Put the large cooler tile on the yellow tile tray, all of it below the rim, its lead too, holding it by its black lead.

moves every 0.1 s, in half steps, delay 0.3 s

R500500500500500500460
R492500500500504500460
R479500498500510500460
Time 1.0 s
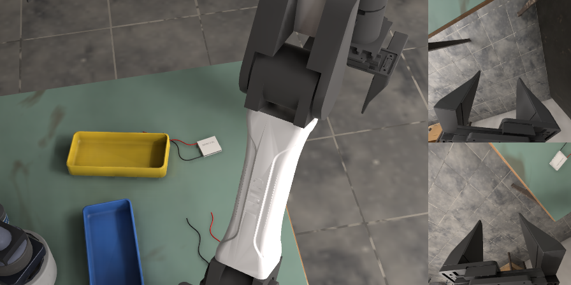C551 R540686416498600497411500546075 L408688483499600498411500545075

R462500494499520499500
R445498493500528497500
R432496494502534496500
R425498493503538497500
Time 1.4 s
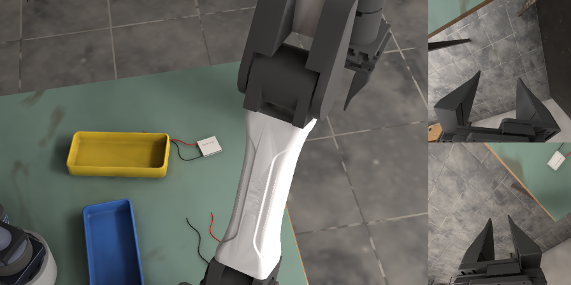C551 R537686416498600497413500549023 L408688483499600498411500545075

R421500488501540499500
R419500485500540497500
R419498485500540497500
R417498487500540497500
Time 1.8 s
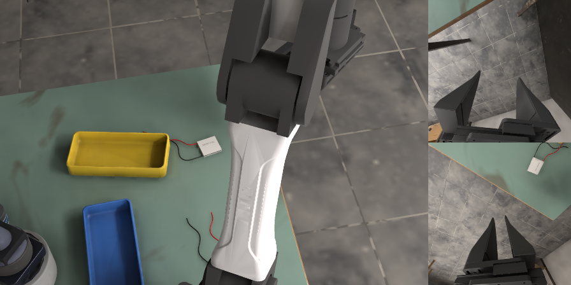C551 R524686415498600497426501567022 L408688483500600498411500545075

R421502488500540497500
R421506491500540497500
R421514491502540496500
R423524490502540496500
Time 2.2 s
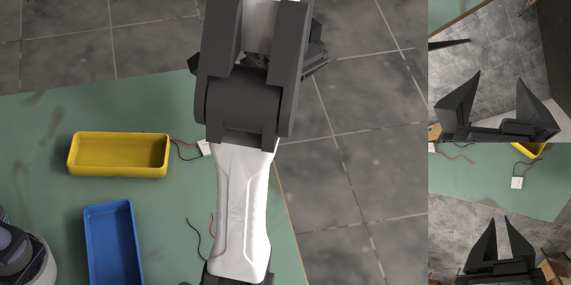C551 R509686412499600497446502584022 L408688483500600498411500545075

R431536490503538497500
R442546493501534499500
R458548495501526499500
R470542497500518497500
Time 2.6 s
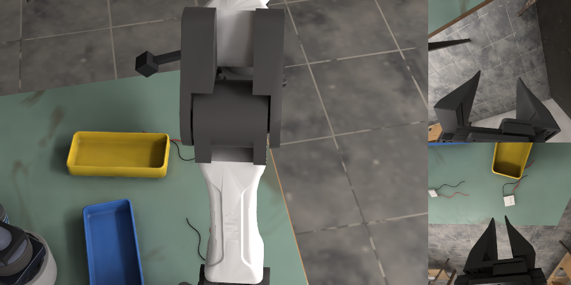C551 R494690411500600498469502595022 L408688483500600498411500545075

R482532498500512497500
R490522498501508499500
R494514497
hold
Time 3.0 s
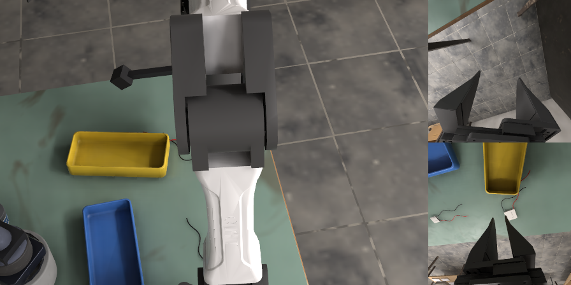C551 R486698410501600498485502599022 L408688483500600498411500545075

hold
R500502500500500500496
R499512501
R497524503501498499500
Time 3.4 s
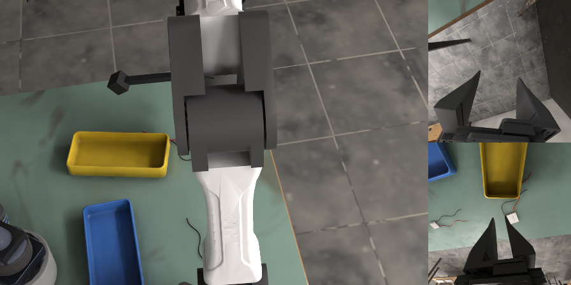C551 R485700410501600498487502599022 L408688483500600498411500545075

R500538503
R501546501
R500546500
R497540500500498500500
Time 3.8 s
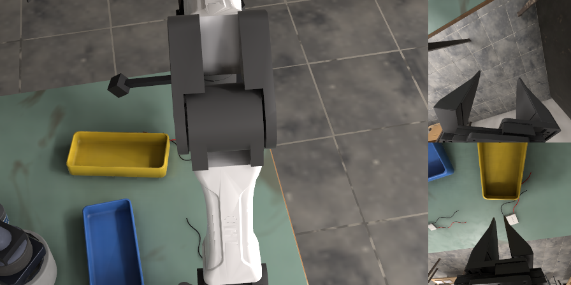C551 R485702410501600499487501599018 L408688483500600498411500545075

R501532501
R503524500501500499500
R499516499
R501512499
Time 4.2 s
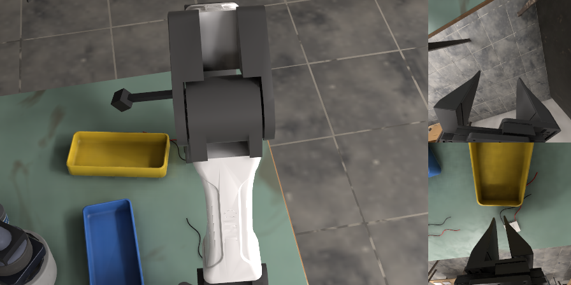C551 R485710411501600499487501599018 L408688483500600498411500545075

R501510499500500500483
hold
hold
hold
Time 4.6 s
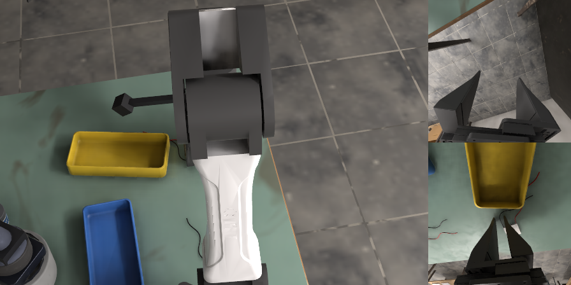C551 R485712411501600500487500599018 L408688483500600498411500545075

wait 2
R503496497
R504480499497498500500
R506456503
R508434512501496499500
R505414514503496500500
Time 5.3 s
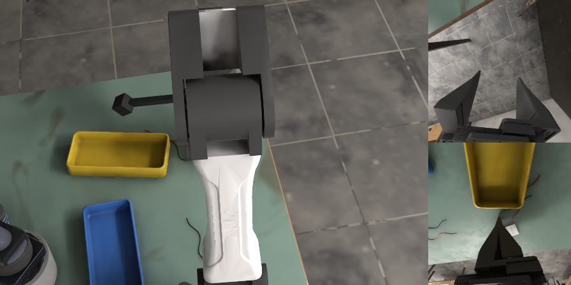C551 R485711411501600501487500599000 L408688483500600498411500545075

R495404510503492500500
R472412502501486499500
R448428496500482500500
R429454497500476500500
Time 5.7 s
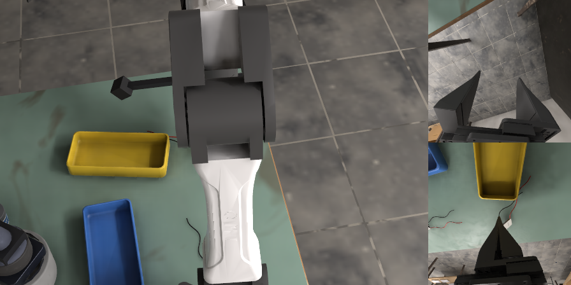C551 R486701412501600499485501599000 L408688483500600498411500545075

R426474502500476500500
R439492504499480499500
R453500505499486499500
R470500503500490500500
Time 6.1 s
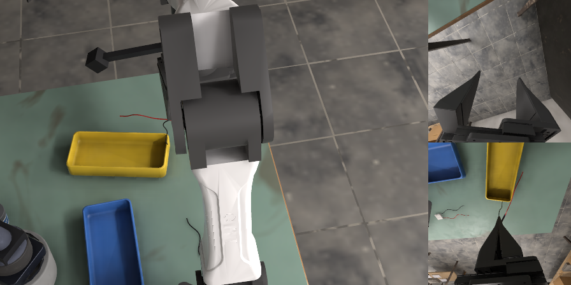C551 R478688412501600500474500597000 L408688483499600498411500545075

R481498503500494500500
R491498502
hold
hold
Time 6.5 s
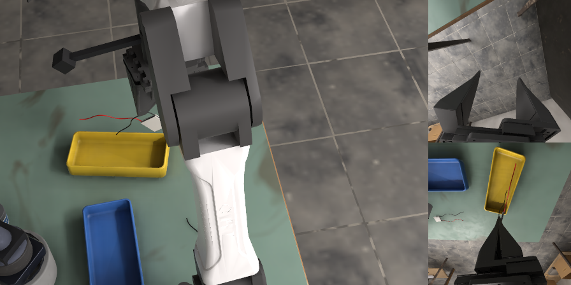C551 R469687413501600500464501593000 L408688483500600498411500545075

hold
hold
hold
hold
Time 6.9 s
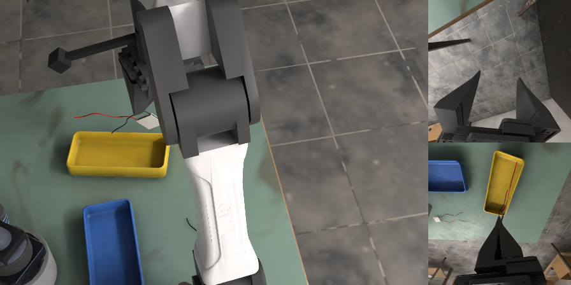C551 R468687414501600500463501593000 L408688483500600498411500545075

hold
hold
hold
hold
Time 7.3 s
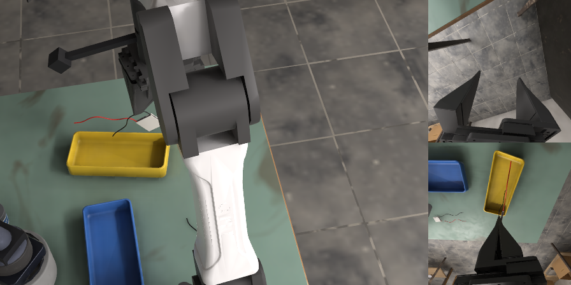C551 R468687414501600500463501593000 L408688483500600498411500545075

hold
hold
hold
hold
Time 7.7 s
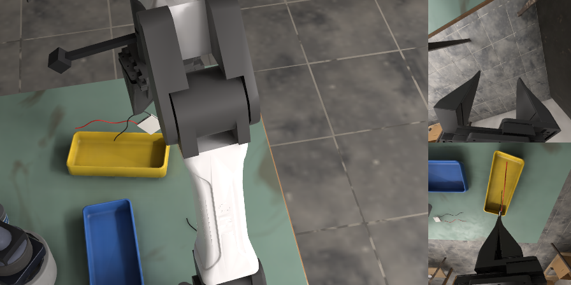C551 R468687414501600500463501593000 L408688483500600498411500545075

hold
hold
hold
hold
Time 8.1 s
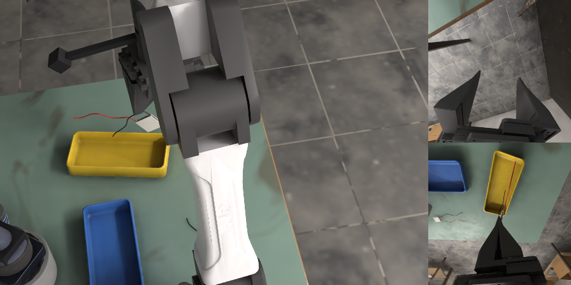C551 R468687414501600500463501593000 L408688483500600498411500545075

hold
hold
hold
hold
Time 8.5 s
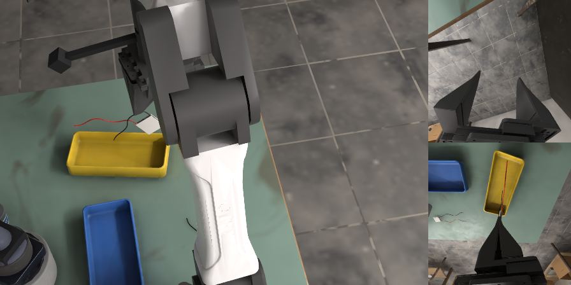C551 R468687414501600500463501593000 L408688483500600498411500545075

hold
hold
hold
hold
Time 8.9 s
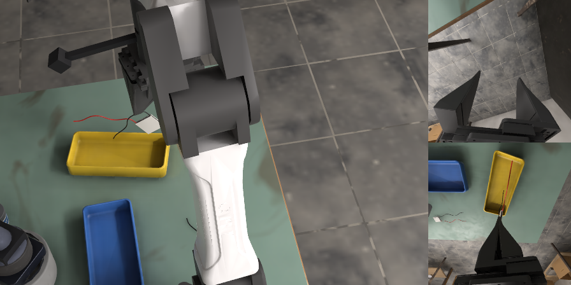C551 R468687414501600500463501593000 L408688483500600498411500545075

hold
hold
hold
hold
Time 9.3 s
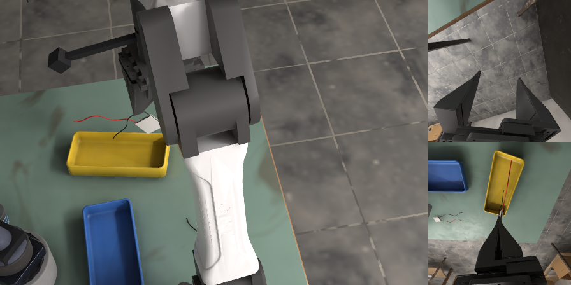C551 R468687414501600500463501593000 L408688483500600498411500545075

hold
hold
hold
hold
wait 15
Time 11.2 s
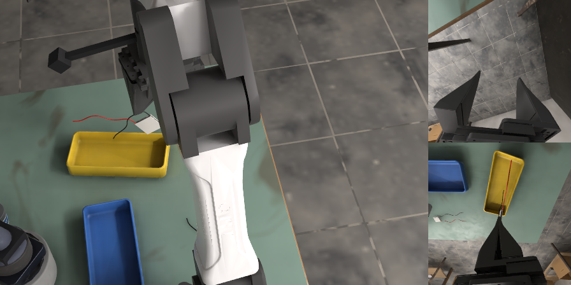C551 R468687414501600500463501593000 L408688483500600498411500545075

hold
hold
hold
hold
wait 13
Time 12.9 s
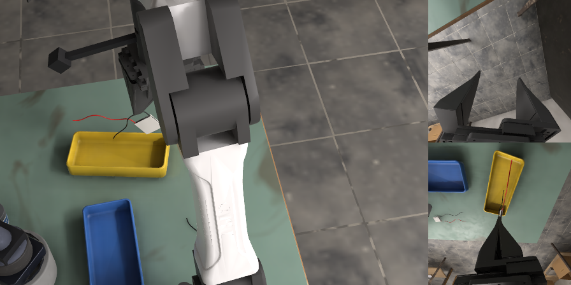C551 R468687414501600500463501593000 L408688483500600498411500545075

hold
hold
hold
hold
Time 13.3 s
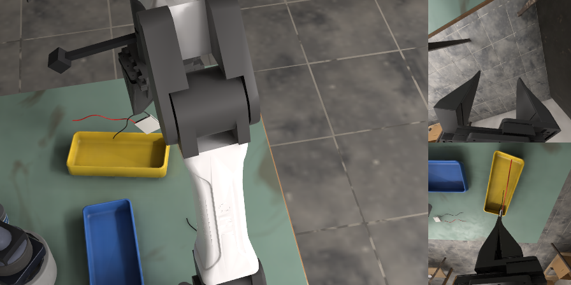C551 R468687414501600500463501593000 L408688483500600498411500545075

hold
hold
hold
hold
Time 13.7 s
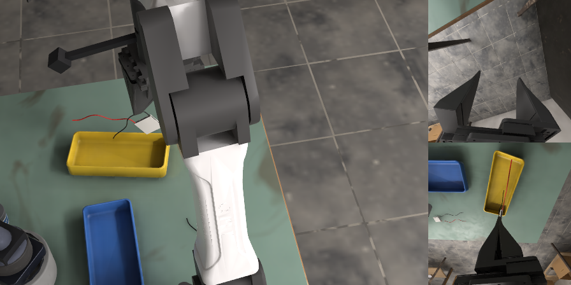C551 R468687414501600500463501593000 L408688483500600498411500545075

hold
hold
hold
hold
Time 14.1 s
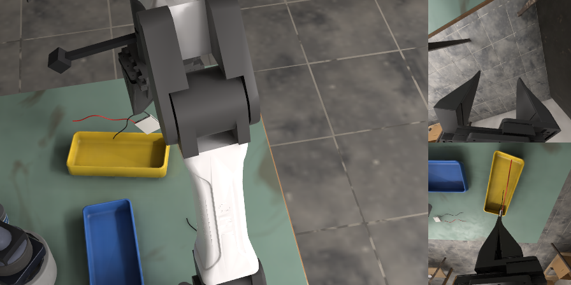C551 R468687414501600500463501593000 L408688483500600498411500545075

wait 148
R497516500499498499500
R496530501500496500500
R496544501500494500500
R496550501499492499500
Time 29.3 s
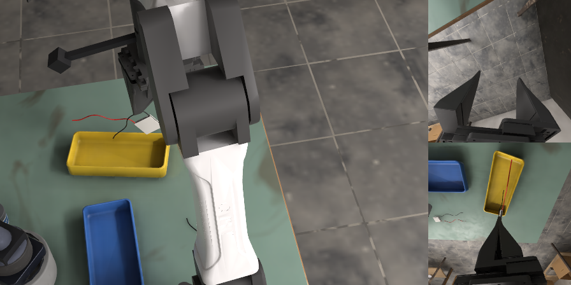C551 R468687414501600500463501593000 L408688483500600498411500545075

R494550500499492499500
R493544495501492499500
R489536483501494499500
R487532474501494499500
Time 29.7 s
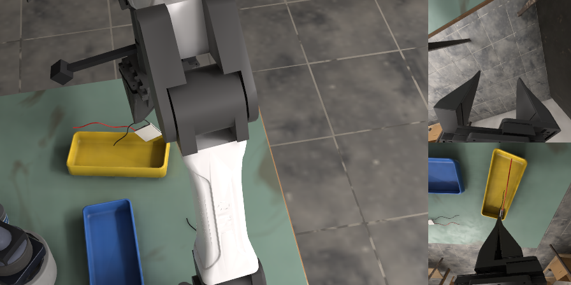C551 R467693414502600500460500592000 L408688483500600498411500545075

R488534473501494499500
R492538480501494499500
R496540490
R500534497501498499500
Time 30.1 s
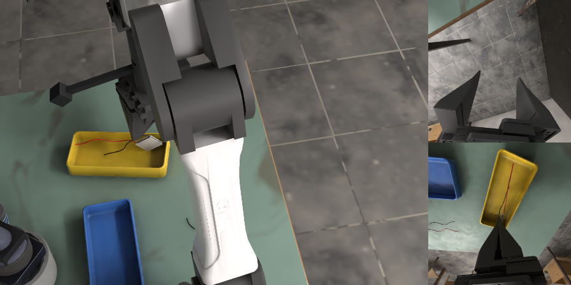C551 R465700412502600501456500590000 L408688483500600498411500545075

R501528501501498499500
R501524501
R500516500501496499500
hold
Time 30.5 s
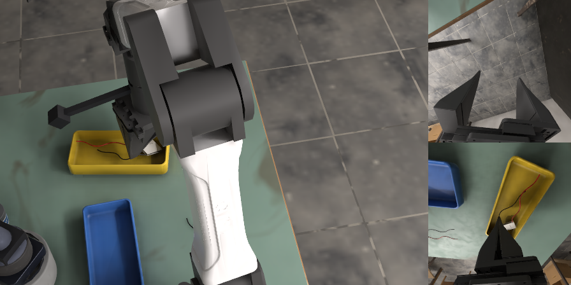C551 R464707409502600501454500589000 L408688483500600498411500545075

hold
hold
hold
hold
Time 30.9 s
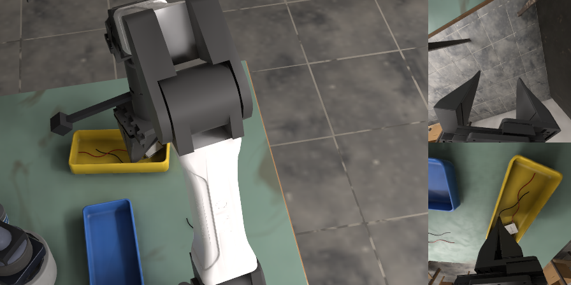C551 R464709409502600502452499588000 L408688483500600498411500545075

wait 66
R501504504500500500512
R501504507500500500516
hold
R500498506
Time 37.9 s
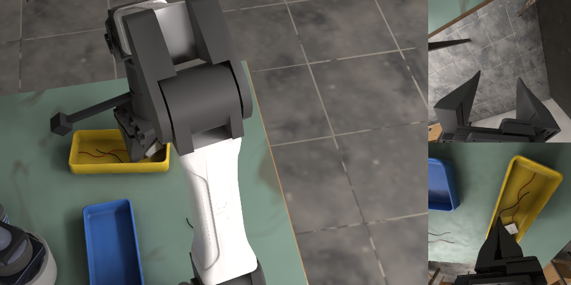C551 R464709409502600502453500588000 L408688483500600498411500545075

R497482506
R497462506501498499500
R498434507501500499500
R500414506501500499529
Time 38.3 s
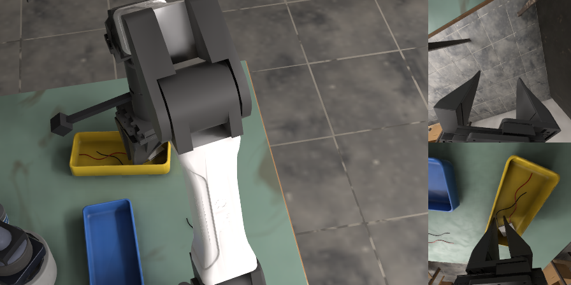C551 R464710409502600501453500588016 L408688483500600498411500545075

R500414506
R503428503
R501452501
R501468501
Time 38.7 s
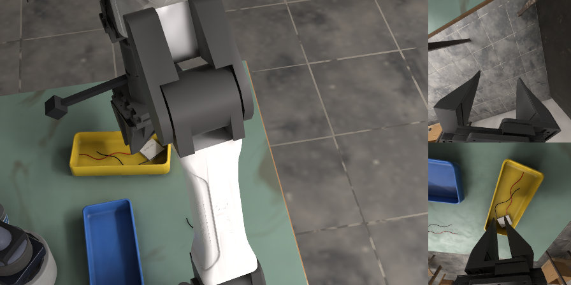C551 R464700410503600501452500588029 L408688483500600498411500545075

hold
hold
R501494501
R501494501
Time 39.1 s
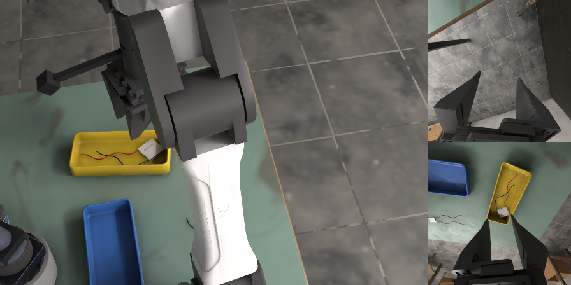C551 R464690411503600501453501588045 L408688483500600498411500545075

hold
hold
R501494501501500499500
R501494501
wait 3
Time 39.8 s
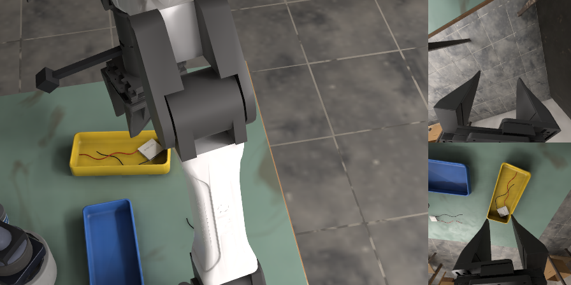C551 R464689411503600501452501588045 L408688483500600498411500545075

hold
hold
hold
hold
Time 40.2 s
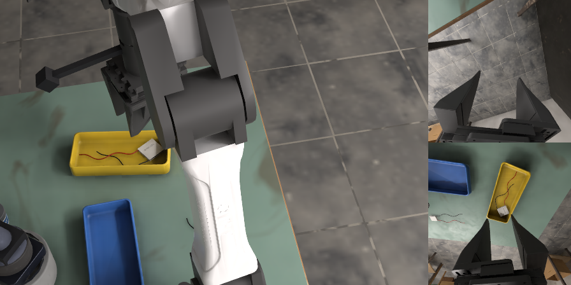C551 R464689411503600501452501588045 L408688483500600498411500545075

hold
hold
hold
hold
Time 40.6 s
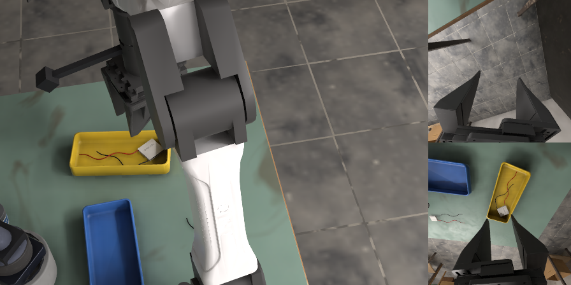C551 R464689411503600501452501588045 L408688483500600498411500545075

done
